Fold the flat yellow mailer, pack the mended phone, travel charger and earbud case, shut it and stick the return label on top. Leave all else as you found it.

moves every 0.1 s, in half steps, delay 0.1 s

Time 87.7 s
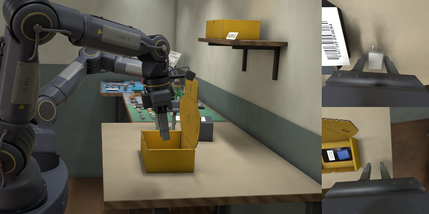C512 R506573495517598502513500401026e436499446 L508604635500600499401500514055e430534637

L498498500
L498498498500500500495
hold
L498498498500500500495
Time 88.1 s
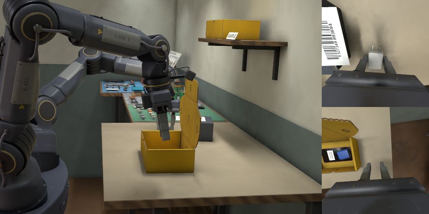C512 R506573495517598502513500401026e436499446 L508604635500600499401500514045e430534638

hold
L498494500500500500495
L498472500
L500442500500498500500
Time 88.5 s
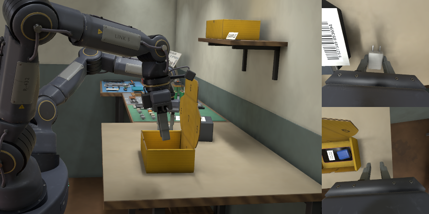C512 R506573495517598502513500401026e436499446 L508604635500600499401500514040e430534638

L500410498500490500500
L498392498500478500500
L497386495502472500500
L494392485502470500500e502470474
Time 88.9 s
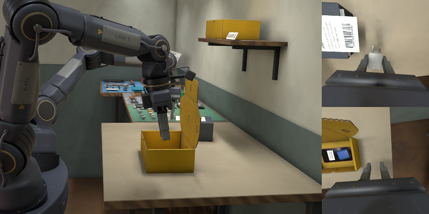C512 R506573495517598502513499401026e436499446 L508588635500600499400500506039e429528634

L487414454500468500500
L479444420500466500500
L472470397500468500500
L474486389500468500500
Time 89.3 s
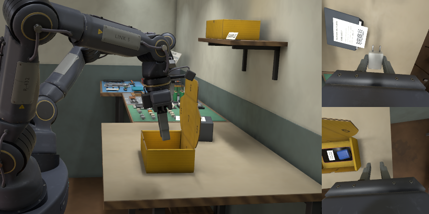C512 R506573495517598502513499401026e436499446 L506571627500600500401500483039e428521629

L478496388498468500500
L486498387498468500500
L493498384500468500500e520488475
L498500387500468500500e530496474
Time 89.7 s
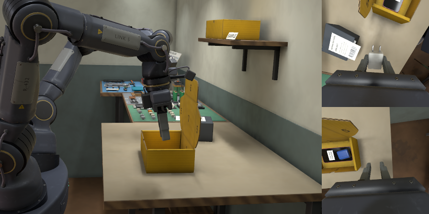C512 R506573495517598502513499401026e436499446 L502569604500600500408500461039e425514622

L500502387498468500500
L499500385498466500500
L499500385500466500500
L500508389500468500500
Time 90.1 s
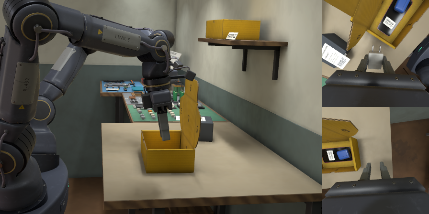C512 R506573495517598502513499401026e436499446 L502570581500600500419500441039e432512616

L502536405498468500500
L502560428498470500500e544516478
L504556442500478500500e541520482
L505536450500488500500
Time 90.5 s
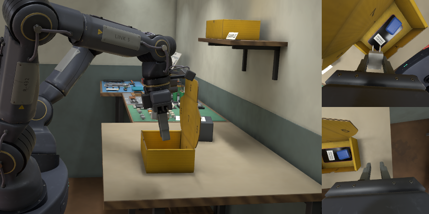C512 R506573495517598502513500401026e436499446 L503576561500600500434500425039e440513609

L504514470
hold
L498498500
hold
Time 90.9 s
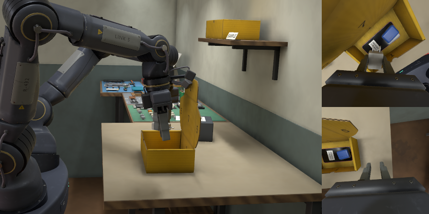C512 R506573495517598502513500401026e436499446 L504581554500600500438500421039e445515606

hold
hold
L498498502
L497498504
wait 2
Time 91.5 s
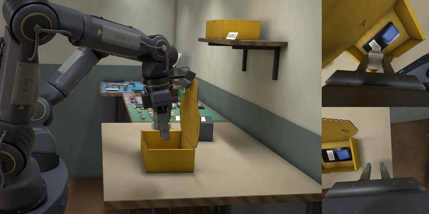C512 R506573495517598502513500401026e436499446 L504581555500600500438500421039e445515606

hold
L498520500
L498544500500498500500
L498564500
L498570500
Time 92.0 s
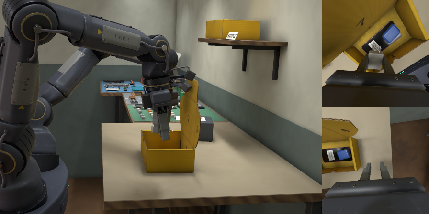C512 R506573495517598502513500401026e436499446 L504586555500600500439500421039e446516606

L498562500
L498548502500500500511
L498530500
L498516500
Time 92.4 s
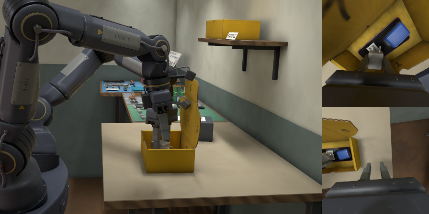C512 R506573495517598502513500401026e436499446 L504599555500600500439500421039e449519607

hold
hold
hold
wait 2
R498482500502486498504 L498464500e493494505
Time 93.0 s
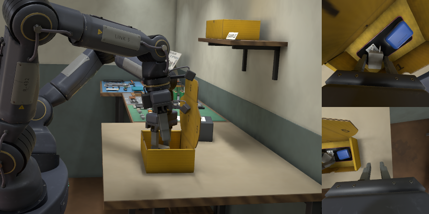C512 R506573495517598502513500401026e436499446 L504601555500600500439500421050e450520607

R498466498505470497500 L498430500500500498508e482484501
R498456498505462497500 L496412499501504496500
R498458498505460497500 L490418499503510494500
R498458498505460497500 L484422500506516489500
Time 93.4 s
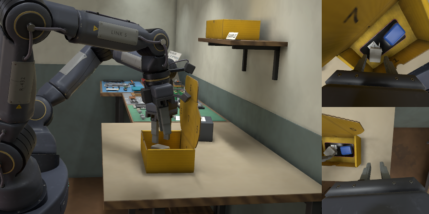C512 R506568495518598507529501404026e433499445 L503590554501600500438501421053e446517607

R498460498505462497500 L478428499508520485500
R498458498505462497500 L474430498510522483500
R500460498504462499500 L478432499510522483500
R502460500504462499500 L490430501510524483500
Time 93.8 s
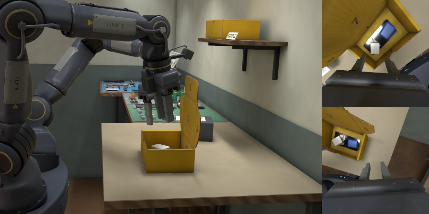C512 R506559494517597515555503416030e430498444 L500575554511599505429511430058e437510606

R506460503507462497500 L506430503509524483500e478486499
R513464506507460497500 L522432503509524483500e492494499
R521470509505462497500 L530436504508522485500
R526478514505462497500 L536436505510522483500
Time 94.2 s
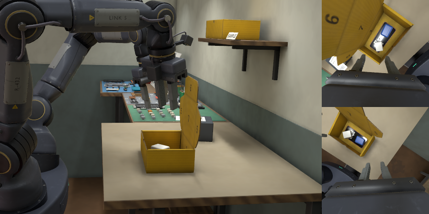C512 R508551495514596524576505435030e431499443 L500560555524597508420524444058e432506605

R528486518505462497500e553520496 L537440507510522483500
R532494519505462497500 L538438505510524483500
R536500517505462497500 L538438505509524483500
R534502519505462497500 L538438505509524481500
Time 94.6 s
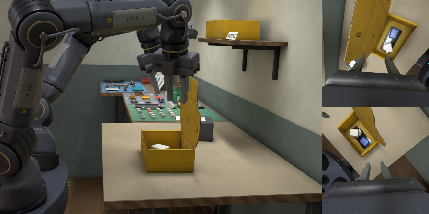C512 R513548497509595529589505455030e441502443 L507549556534593510416535458058e432506604

R533504521505460497500 L541442508509522481500
R531504521505462497500 L548460507510522483500
R534506519505462497500 L556482506509522483500
R534508517505462497500 L554516506508520485500
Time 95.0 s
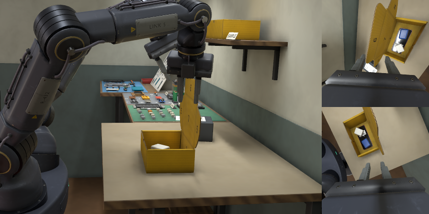C512 R521549502501594534599504485030e453508444 L517537557548587509416549477058e433506603

R532512519505464497500 L546546507506516487500e518518519
R530526518505472497500 L540560506505510493500
R526536516502484498500 L532554505501504496500
R515528510 L518536503
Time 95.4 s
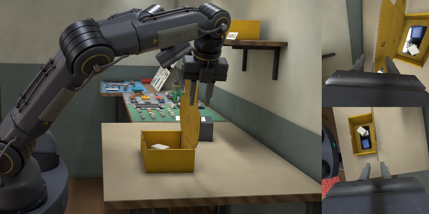C512 R529552506494593536599502510030e464515448 L528544558556582507418557489058e437509605

hold
hold
R498498500
hold
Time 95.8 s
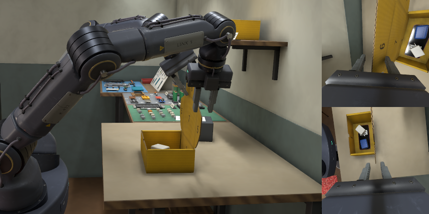C512 R531556507493593536599502513030e467516449 L530549559557582507419557489058e438510606

L500500500500500500497
L504508501
L508514501500500498500
L500510500502500484500
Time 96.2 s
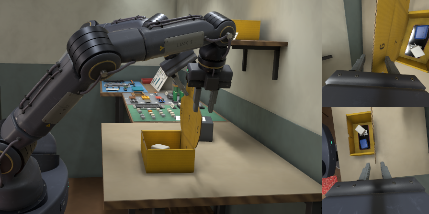C512 R531556507493593536599502512030e467516449 L531549559557582507419557489058e438510606

L488502500505500468495
L480498499506500458500
L478500499504500458495
L480504497504500458500e457482504
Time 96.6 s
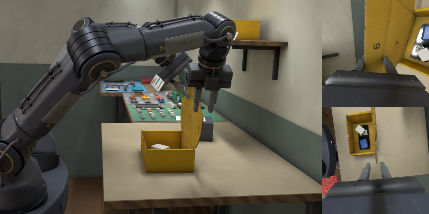C512 R531556507493593536599502512030e467516449 L530550559571570509431571491051e431507607

L482512499504500460495
R500500500 L484518500506500460500
L486522500506500460495
L490518501504500460500
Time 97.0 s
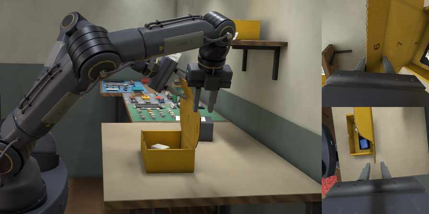C512 R531556507493593536599502512030e467517449 L526550558587549511452587494044e423503607

L494514501504500458495
L496508501504498456500
L498504500506498458495
L500510500506500456500
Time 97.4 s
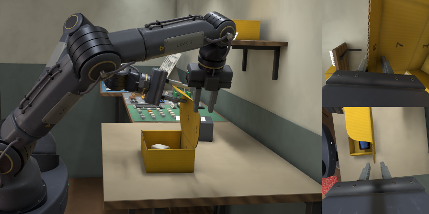C512 R531556507493593536599502512030e467517449 L524553558597519512481598497036e427505607

L502514500504500460495
L500514500502500474500
L500506500502500488495
hold
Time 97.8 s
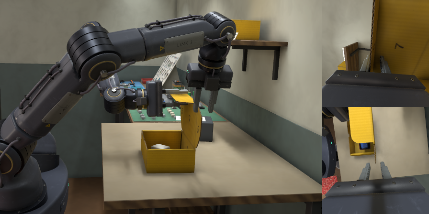C512 R531556507493593536599502512030e467517449 L524556558599494512506600501026e439512607

L500500502500498500495
hold
L502498502500498500495
hold
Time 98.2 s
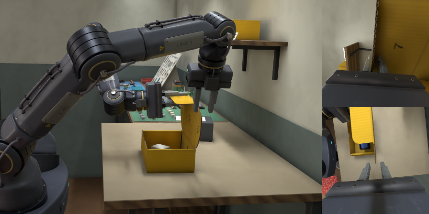C512 R531556507493593536599502512030e467517449 L524556557599493512507600501017e440512607

L502502502500498500531
L502490502499498508500
L499470504497498522500
L482454501495498532500
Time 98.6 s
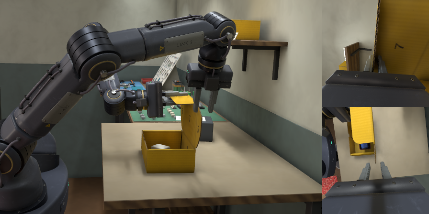C512 R531556507493593536599502512030e467517449 L524555558599495512505600501013e439511607

L458454498495500536515
L450464499493502537500
L452470507490506539495
L458476512488506539500
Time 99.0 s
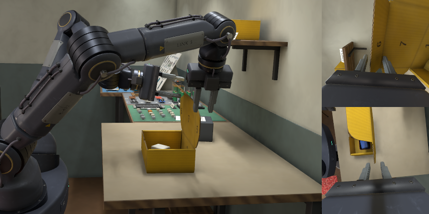C512 R531556507493593536599502512030e467517449 L518547558597519512481598497044e418501606

L460478512487506536495
L462478515485506536500
L463480517485508536500
L469484522487508534500
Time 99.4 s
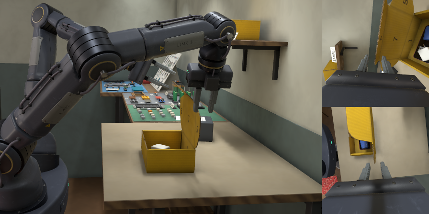C512 R531556507493593536599502512030e467517449 L510542560589545505456589489038e396496602

L475486531487508536500
L485492536486508538500
L494496542486508538500
L504504541486508538500
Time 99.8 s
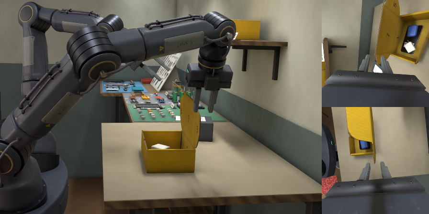C512 R531556507493593536599502512030e467517449 L505539565578563497437576485032e389496600

L510506540487508536497
L516510541486508538500
L519512539487508536500
L521514535487508536500
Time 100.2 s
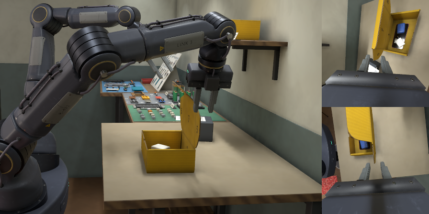C512 R531556507493593536599502512030e467517449 L507540575555582484416552482029e399497604

L523516534489506537500e598536538
L526518530489506537500
L529522526487506536500
L530524518487508536500
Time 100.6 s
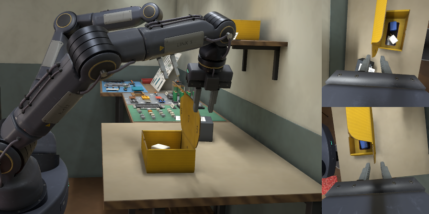C512 R531556507493593536599502512030e467516449 L512543582530592473405526483029e419504612

L531528513487508536500
L529538510489506531500
L523552507493504521500
L513546506496502512500
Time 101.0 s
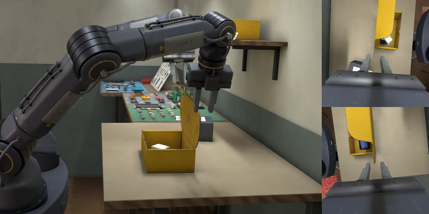C512 R531556507493593536599502512030e467516449 L519550586505593463401500487029e440515612

L506526501
L500504500
hold
hold
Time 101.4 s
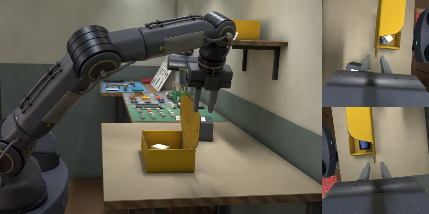C512 R531556507493593536599502512030e467516449 L521556586500592462401495488029e445519612

R494528511500500498492 L496526487501500494493
R489554521501500496500 L491554477501500490500
R489556521501500496500 L491556477501500492492
R494540515 L496540483
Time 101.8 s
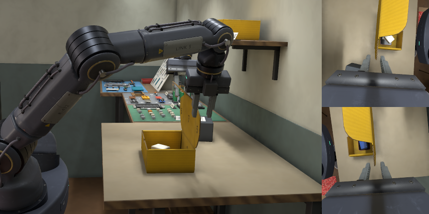C512 R530562509494593537599501513030e466516448 L521562584503593462401498488029e442518614

R497520508500500498492 L499520490500500500492
R498506502500502500500 L499506496500496500500
R492498499500516500494 L492498499500484500494
R486498498500530498500 L486498498500470500500
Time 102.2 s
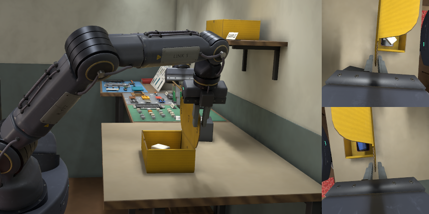C512 R529567511496593537599500512014e466516447 L521567582504593462401499487013e440517615

R482498499500536498497 L482498497500462498497
R482498499500540498500 L482498495500460498500
R484498502500540500500 L484498496500460500500
R486498502500538500500 L485498494500462500500
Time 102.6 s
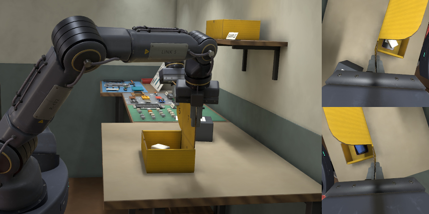C512 R527567511505593537599499488002e459511445 L518567581514592465407500463002e432512615

R486498502500538498497 L485498492500462500500
R485498504500538498500 L485498492500462500500
R485498504500540500500e473484502 L487496490500462500500
R485498506500540500500 L487496490500462500500
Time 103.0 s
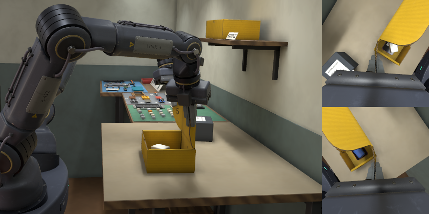C512 R524567512516592535592499462002e452506445 L515567580524592470420501439002e425507613

R485498506500538498500 L488498488500462500500
R485500508500538498500 L487498490500460500500
R487498508500540498500 L488498488500460500500
R489500508500538500500 L490498488500462502500
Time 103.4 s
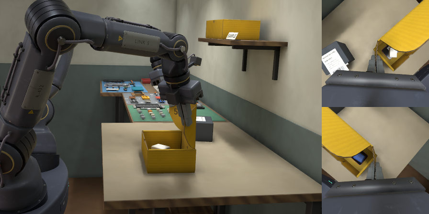C512 R521567513525592529578499437002e446503447 L513567577532592477440501420002e419503609

R489500508500538500500 L490498486500462502500
R490500511500538498500 L492498487500462500500
R490498511500540498500 L492498487500460500500
R490498511500540498500 L494498487498460500500
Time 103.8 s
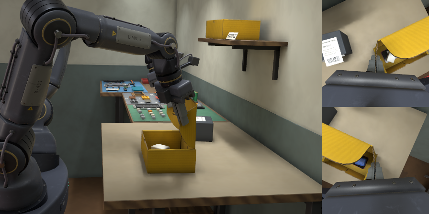C512 R519567515532592522558499418002e443500450 L512567575537592487465501407002e416500606

R492498511500540498500 L494498487498460500500
R492500511502538498500 L494498487498462500500
R494500511502538498500 L496498485498462500500
R494500511500540498500 L498498486498462502500
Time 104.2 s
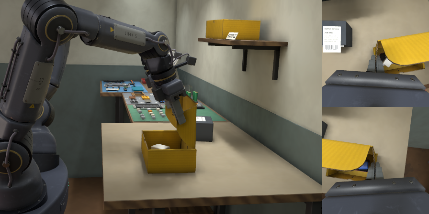C512 R518567518538592513533499406002e443499454 L511567572540592497492500400002e416499602

R496500514500540498500 L498498486498460502500
R494500511501536496500 L496500487498462498500
R487506504503520482500 L487504492500478484500
R478512497505506468500 L476510497502494470500
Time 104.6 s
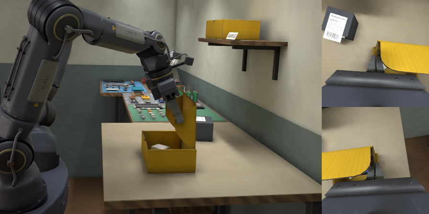C512 R517568521541591503507500400002e445499459 L511568569540591507519500402002e418498599

R473516494503498462500 L472514500505502464500
R473520492502496460500 L474518500505504462500
R477522493501498462500 L476522501505502462500
R477526493502498460500 L476524501505502462500
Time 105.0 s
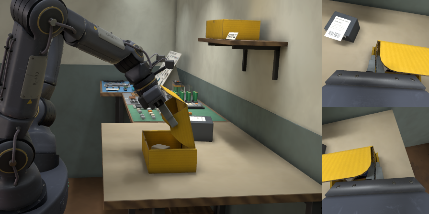C512 R513571520561579505506502400002e436496457 L507570569561579510519498402002e408496599

R481526493501498462500 L478524501505502464500
R483524493501498466500 L480524501505504466500
R486516496501498476500 L484516500503502476500
L490508499
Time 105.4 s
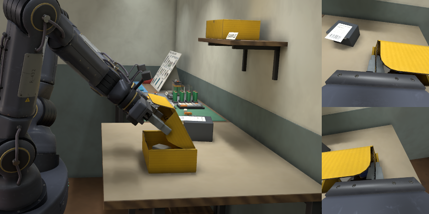C512 R509576520580559509510502401002e434495457 L503575568580559511516498401002e404495599

R498500498
hold
R498498498500502500516
hold
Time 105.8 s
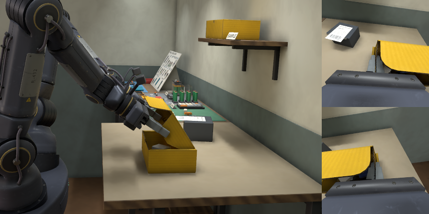C512 R508577520582556510511502401002e434495458 L502576568582556512516498401002e405495599

hold
hold
hold
R488492498
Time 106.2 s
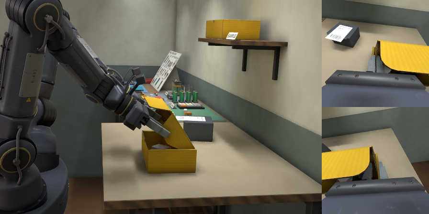C512 R508577519582556509510502400018e434495458 L502576568582556512516498401002e404495599

R476482497
R464462495499500506500
R456446496496500514500
R462446500491488517500
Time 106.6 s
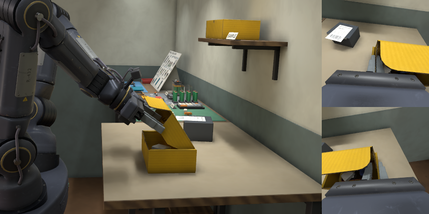C512 R503571518581558509510502400018e430495455 L502576568582556512516498401002e404495599

R475458502486476516500
R487464504484468514500
R491464507484468514540
R491464507482468514500
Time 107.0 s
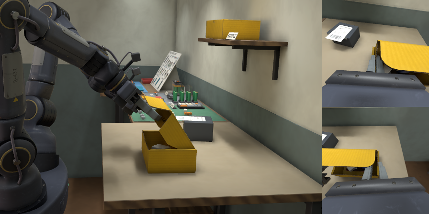C512 R498563519572568515526494404018e420495447 L502576568582556512516498401002e405495599

R491464509482466514500
R492466513482466512500
R493468519484466512500
R497474524484468514500
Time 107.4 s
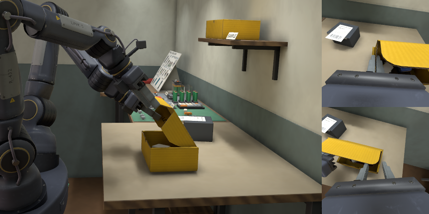C512 R497556521561576522549486414048e417495445 L502576569582556512516498401002e404495599

R498478528482468514500
R501484533482468514500 L500500500
R503488533482468514500
R505490533482466514500
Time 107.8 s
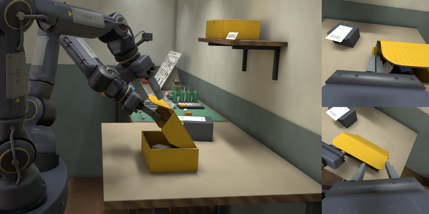C512 R497552527548585524568482429058e423495449 L502576568582556512516499401002e405495599

R505494535482468514500
R505496535484468512500
R505496535484468512500
R507496533484468514500
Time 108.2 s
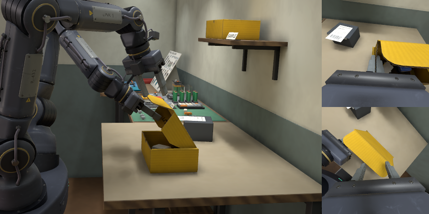C512 R499551534534591523584481450058e433495456 L502576568582556512516499401002e404495599

R507498533482468514500
R505498535482468512500
R505498535482468512500
R507502535484468514500
